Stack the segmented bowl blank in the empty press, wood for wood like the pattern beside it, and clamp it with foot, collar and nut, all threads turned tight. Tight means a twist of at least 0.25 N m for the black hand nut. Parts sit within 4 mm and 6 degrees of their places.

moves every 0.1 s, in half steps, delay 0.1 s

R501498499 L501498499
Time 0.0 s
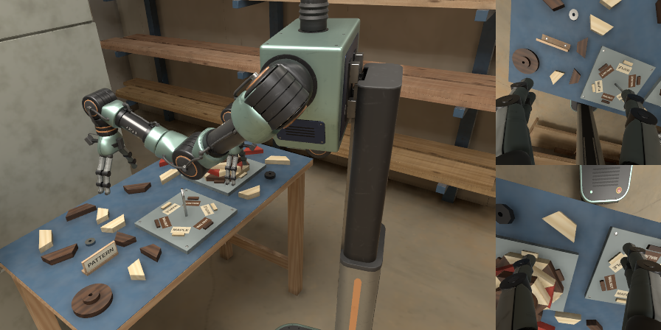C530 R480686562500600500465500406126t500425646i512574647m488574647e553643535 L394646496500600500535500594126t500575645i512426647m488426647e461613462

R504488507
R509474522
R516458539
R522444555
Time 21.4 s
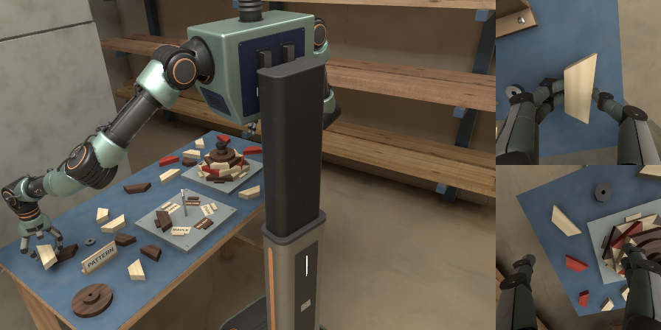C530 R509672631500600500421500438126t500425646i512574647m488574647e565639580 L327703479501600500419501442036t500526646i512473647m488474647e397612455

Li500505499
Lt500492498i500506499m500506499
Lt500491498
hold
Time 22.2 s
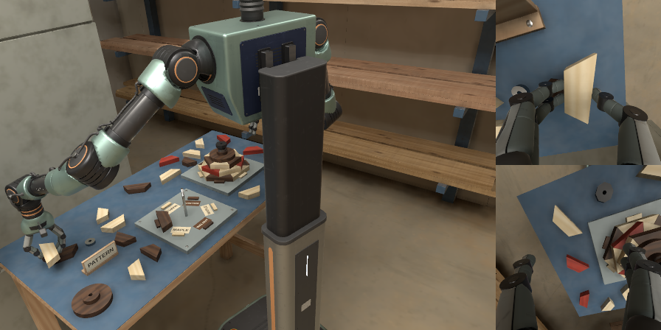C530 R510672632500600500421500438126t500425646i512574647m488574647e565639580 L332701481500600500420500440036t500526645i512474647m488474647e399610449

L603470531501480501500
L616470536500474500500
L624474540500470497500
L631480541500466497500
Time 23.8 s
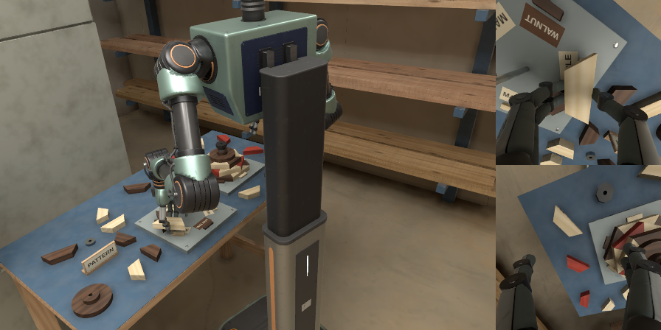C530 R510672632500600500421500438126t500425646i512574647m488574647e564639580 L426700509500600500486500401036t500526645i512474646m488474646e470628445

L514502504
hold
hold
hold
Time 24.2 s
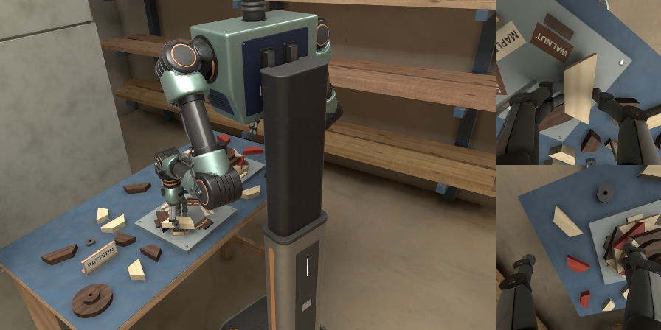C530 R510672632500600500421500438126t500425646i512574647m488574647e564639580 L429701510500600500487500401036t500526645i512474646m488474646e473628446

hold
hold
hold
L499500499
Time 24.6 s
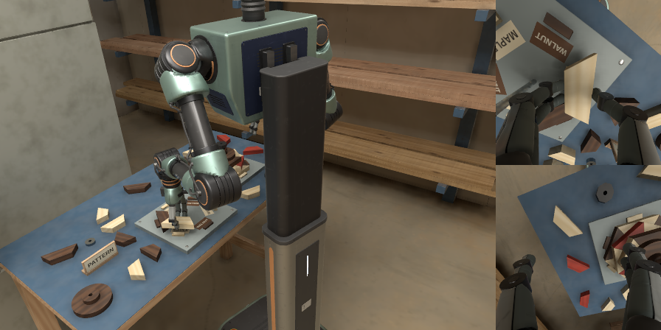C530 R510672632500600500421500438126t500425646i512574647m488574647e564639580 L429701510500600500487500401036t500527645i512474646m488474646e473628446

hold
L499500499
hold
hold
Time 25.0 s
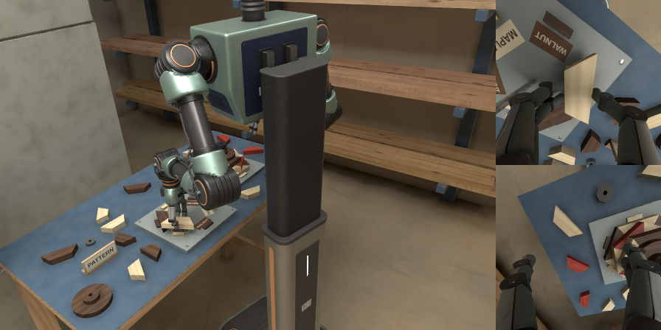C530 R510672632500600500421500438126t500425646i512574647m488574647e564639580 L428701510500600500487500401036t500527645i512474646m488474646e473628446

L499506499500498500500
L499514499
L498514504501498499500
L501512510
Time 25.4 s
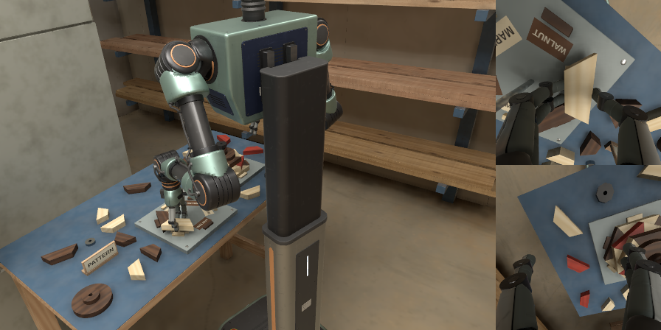C530 R510672632500600500421500438126t500425646i512574647m488574647e564639580 L428703511501600500488500401036t500526645i512474646m488474646e472629447

L502510509
L503508506
L501510501
L501512499
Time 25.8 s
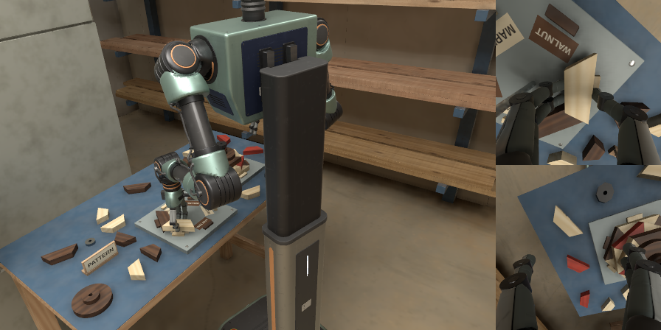C530 R510672632500600500421500438126t500425646i512574647m488574647e564639580 L428706512501600500488500401036t500527645i512474646m488474646e473630449

L500510497
L499506499
L499504499
hold
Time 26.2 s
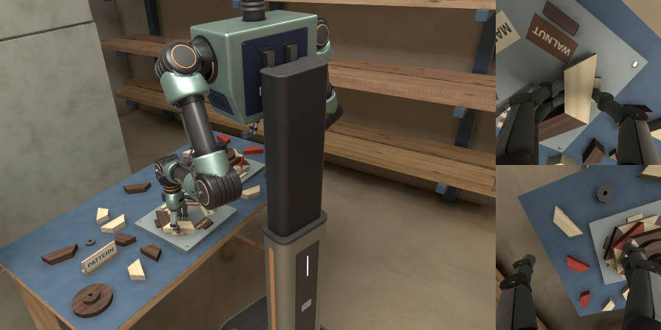C530 R510672632500600500421500438126t500425646i512574647m488574647e564639580 L428707512501600500488500401035t500526645i512474646m488474646e473630450

hold
Lt500493498i500505499m500505499
Lt500498500i500502500m500502500
Lt500501500i500499500m500499500
L499500499t500502500i500498500m500498500
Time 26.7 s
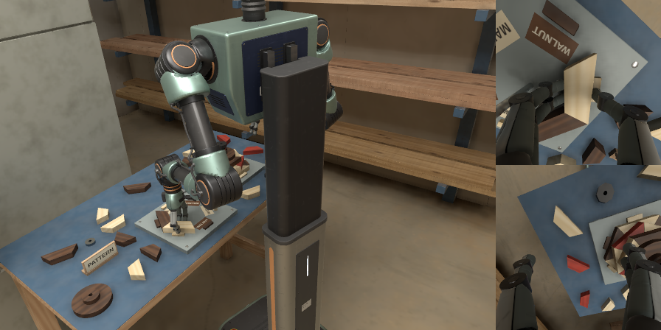C530 R510672632500600500421500438126t500425646i512574647m488574647e564639580 L428707512501600500488500401036t500526645i512473647m488473647e473630450

L499486499t500504500i500497500m500497500
L496470496501496501500t500505500i500496500m500496500
L478462485501480501500i500497500m500497500
L458462474501462499500t500503500
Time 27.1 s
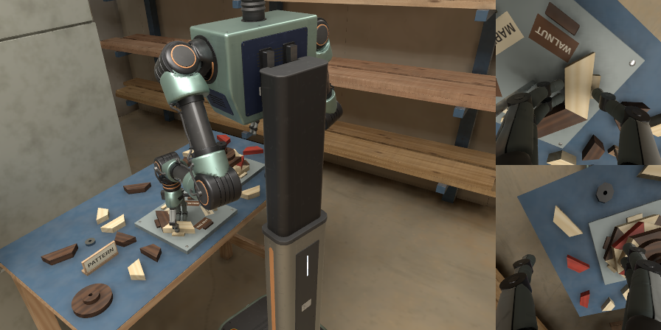C530 R510672632500600500421500438126t500425646i512574647m488574647e564639580 L427703512500600500492500400044t500531645i512469647m488469647e470629446

L437470468501442499500
L424476466500428500500
L421482469500420500500
L425488473501416499500
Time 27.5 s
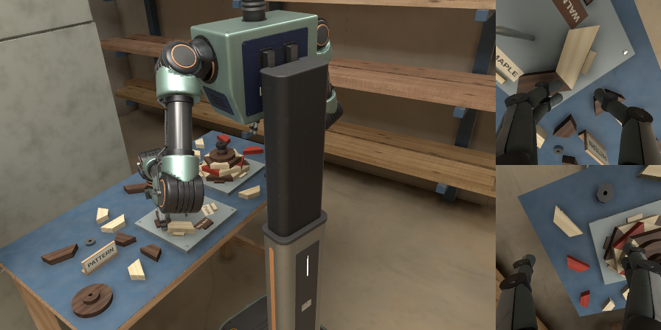C530 R510672631500600500421500438126t500425646i512574647m488574647e564639580 L413697505500600501536501407047t500533645i512468647m488468647e440620433

L426490475501410499500
L426492475500404500500
L426496477500400500500
L425498479500398500500
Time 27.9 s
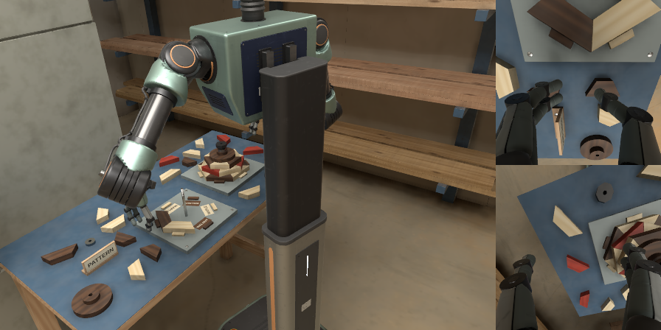C530 R510672632500600500421500438126t500425646i512574647m488574647e564639580 L396696500500600501588500452047t500533645i512468647m488468647e417606430

L426500480500400500500t500504500i500496500m500496500
L427502482500400500500
L429502483500400500500
L427502485500398500500
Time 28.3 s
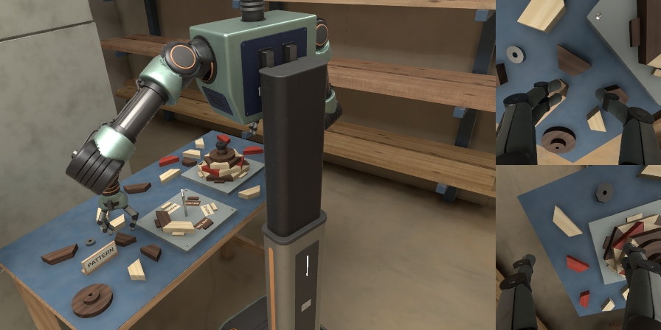C530 R510672632500600500421500438126t500425646i512574647m488574647e565639580 L380696496500600501597500526053t500536645i512466647m488466647e407600432

L429504486501400501500
L429506486501402501500
L424508484500402500500
L420508486500400500500
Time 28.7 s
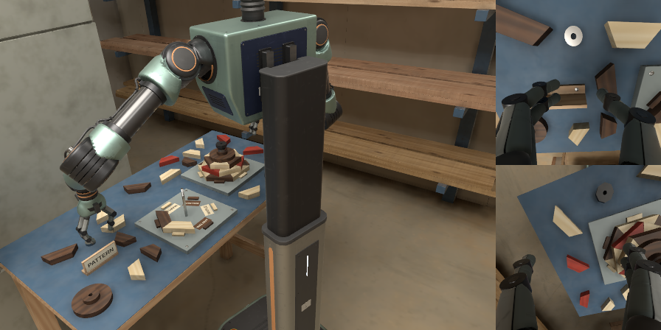C530 R510672632500600500421500438126t500425646i512574647m488574647e564639580 L363698493500600501552499585054t500536645i512465647m488465647e405603437

L416508487500402500500
L412508485499406501500
L416508487499416501500
L423508489500432500500
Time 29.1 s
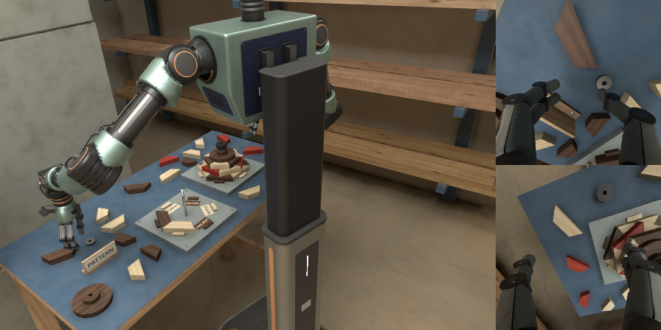C530 R510672632500600500421500438126t500425646i512574647m488574647e564639580 L344700490500600501482499598054t500536645i512465647m488465647e402611448

L437506489499450501500
L459502493499470501500
L478500496500486503500
L493498498500494503500
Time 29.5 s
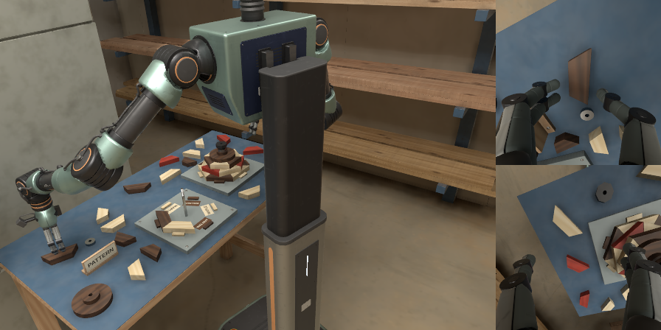C530 R510672632500600500421500438126t500425646i512574647m488574647e565639580 L331702489501600501451500587054t500536645i512465647m488465647e398615457

hold
hold
L501498499
L501498499
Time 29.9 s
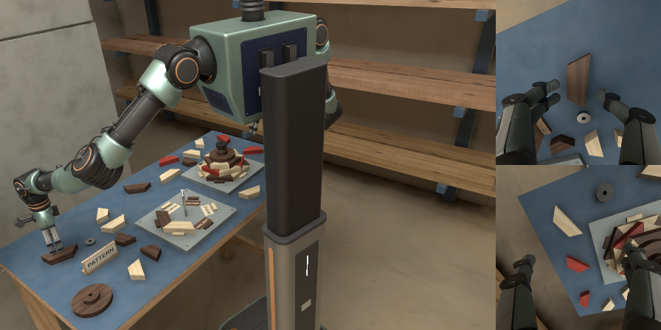C530 R510672632500600500421500438126t500425646i512574647m488574647e565639580 L330702489500600500449499586054t500536645i512465647m488465647e398615457

hold
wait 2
L504496499
L504494499
hold
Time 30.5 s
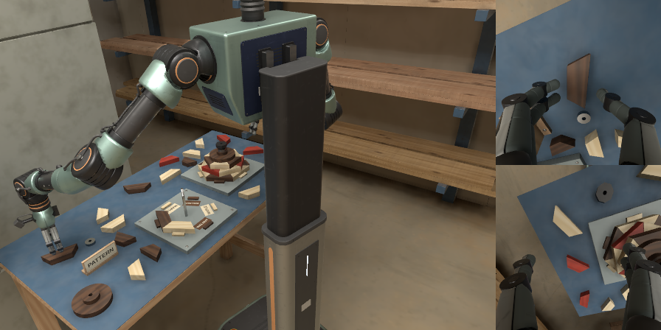C530 R510672632500600500421500438126t500425646i512574647m488574647e565639580 L331702488499600500449499586054t500536645i512465647m488465647e398614456

hold
L503498500
hold
L503508500
L504522502499500499500
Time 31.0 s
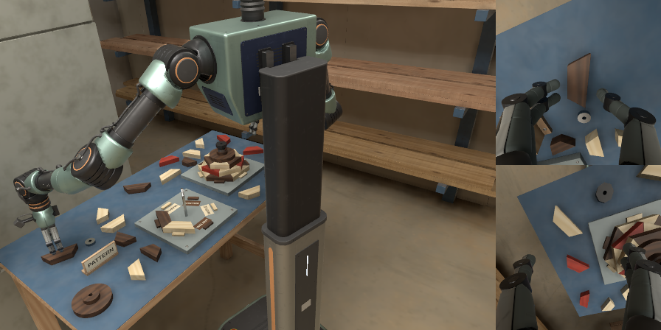C530 R510672632500600500421500438126t500425646i512574647m488574647e565639580 L331702489500600500449499586054t500536645i512465647m488465647e399615457

L506534500
L506542500t500498500i500503500m500503500
L504536499t500489500i500511500m500511500
L503522500t500497500i500502500m500502500
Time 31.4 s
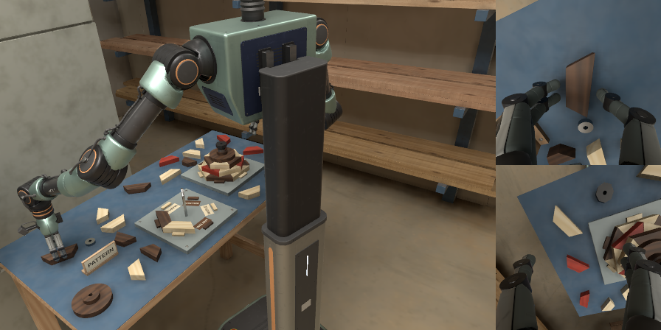C530 R510672632500600500421500438126t500425646i512574647m488574647e565639580 L331711489501600500449500586049t500534645i512468647m488468647e399619464

L503510500t500499500i500502500m500501500
Lt500495500i500505500m500505500
Lt500495499i500504499m500504499
Lt500499500i500502500m500502500
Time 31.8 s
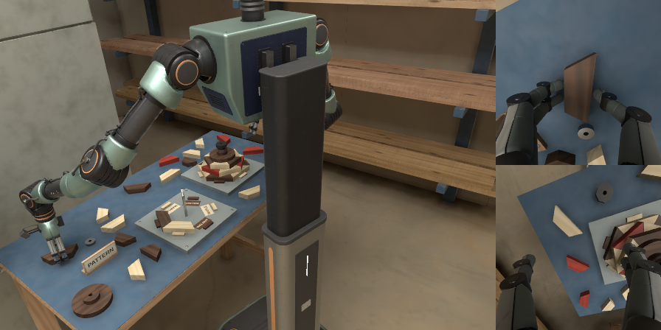C530 R510672632500600500421500438126t500425646i512574647m488574647e565639580 L331712489500600500449500586038t500528645i512473647m488473647e399619465

Lt500499500i500501500m500501500
Lt500496499i500504499m500504499
Lt500492499i500506499m500506499
L501488499t500491498i500507498m500507498
L501478499
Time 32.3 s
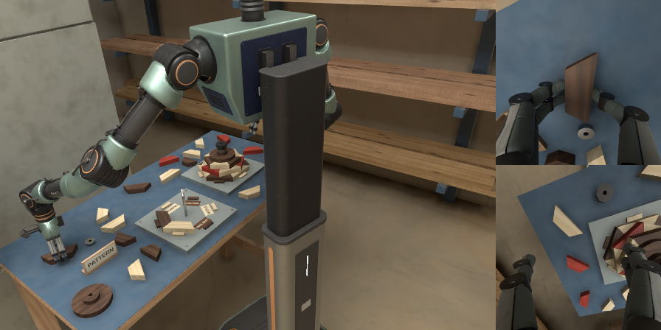C530 R510672632500600500421500438126t500425646i512574647m488574647e565639580 L331712489500600500449500586036t500527645i512474646m488474646e399619464

L501466499i500507499m500507499
L503456500t500492498
L504460499
L504472499
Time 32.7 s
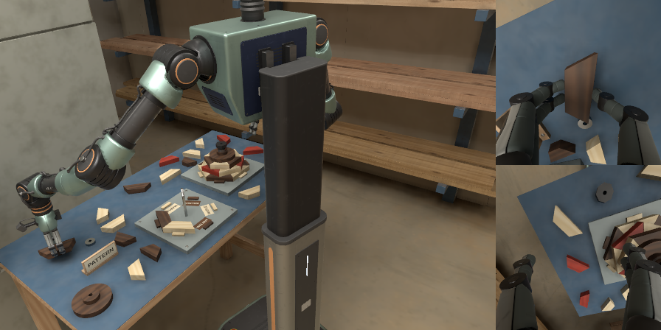C530 R510672631500600500421500438126t500425646i512574647m488574647e565639580 L331704489500600500450500586036t500527645i512474647m488474647e399616458

L503484500
hold
hold
hold
hold
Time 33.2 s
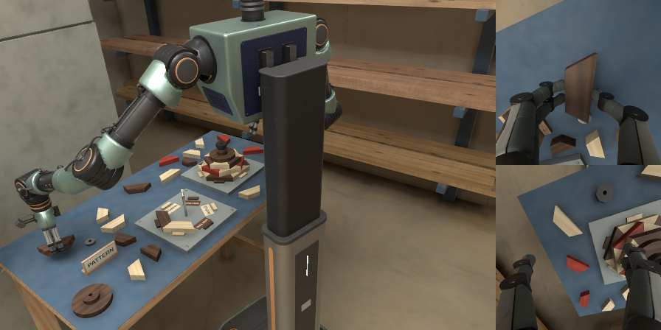C530 R510672632500600500421500438126t500425646i512574647m488574647e565639580 L331702489500600500449500586036t500527645i512474647m488474647e399615457

B500498497
B499493484
B498485467
B498479454
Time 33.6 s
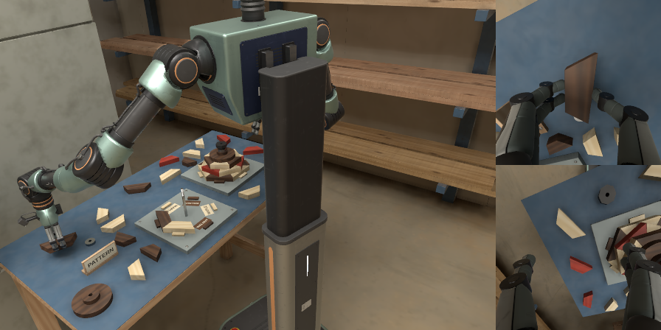C530 R518672632501600500418501442126t500425646i512574647m488574647e571639579 L332703499501600500454500589036t500527645i512474647m488474647e399615464

B498478451
L507492502 B498481457
B499488473
hold
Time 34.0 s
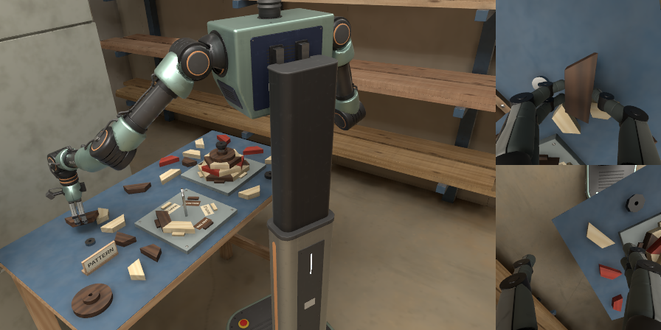C530 R542673636499600499412499453126t500425646i512574647m488574647e586639575 L341701526500600499465501594036t500527645i512474647m488474647e401615483

hold
hold
hold
hold
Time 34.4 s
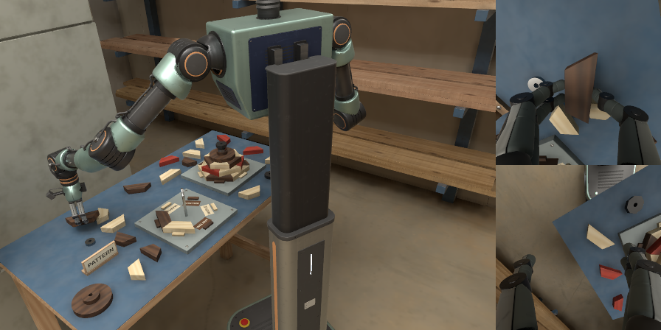C530 R539672634500600500412500452126t500425646i512574647m488574647e585639575 L339703524501600500465500594036t500527645i512474647m488474647e400615482

hold
hold
hold
hold
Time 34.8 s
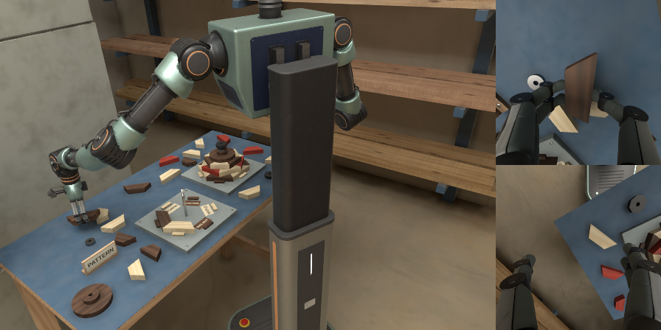C530 R541672635500600500412500453126t500425646i512574647m488574647e585639575 L340702525500600500465500594036t500527645i512474647m488474647e401615483

hold
L517496495500506500500
L537492491501514501500
L566490481501528501500
